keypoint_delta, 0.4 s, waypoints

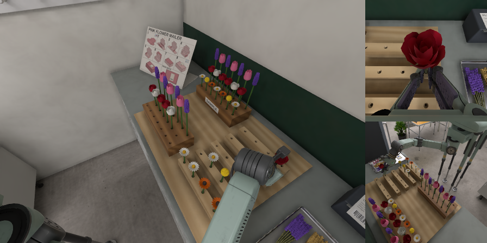R 296 541 257, 57 76 31, 48 0 -88, 8. Base. Camera 645, -2 74 68, 100 2 0

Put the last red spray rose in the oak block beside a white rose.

R500492500503500495497500505 B500500500
